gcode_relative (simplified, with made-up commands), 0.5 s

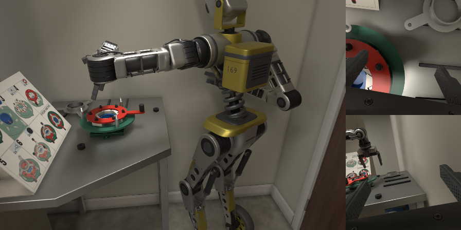R 256 -110 138, 60 76 24, 78 -63 5, 110. L 396 449 136, 22 31 -92, 80 -60 0, 106. Base. Camera -626 771 514, 72 -53 -44, -59 -80 -1

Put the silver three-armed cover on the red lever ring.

T2 G91 G1 X100.7 Y46.0 Z-28.2 A0.2 B-0.2 C-10.8 S106.1
